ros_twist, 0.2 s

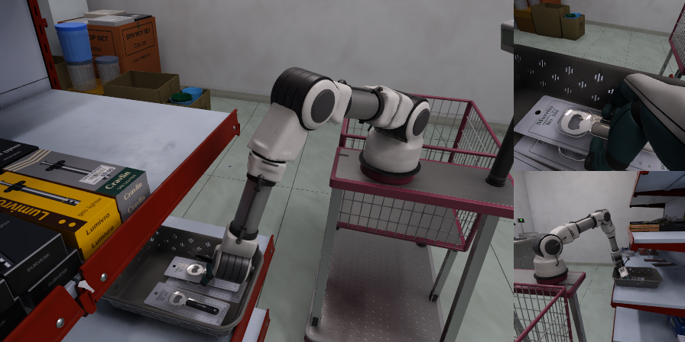R 643 -538 20, 2 -47 -88, -100 -2 -1, 20, tips 16 22 107, 17 71 108, 6 43 74, -10 40 66. Camera 1274 -229 768, -82 -23 -52, -28 96 2

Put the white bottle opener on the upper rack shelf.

twist: {linear: {x: 0.000, y: 0.000, z: 0.000}, angular: {x: 0.00, y: 0.00, z: 0.00}}
gripper: {position: 0.008}
thumb: {thumb_x: 0.002, thumb_y: 0.026, thumb_z: 0.000}
index: {index_x: 0.003, index_y: -0.013, index_z: 0.000}
middle: {middle_x: 0.000, middle_y: 0.000, middle_z: 0.000}
ring: {ring_x: 0.000, ring_y: 0.000, ring_z: 0.000}
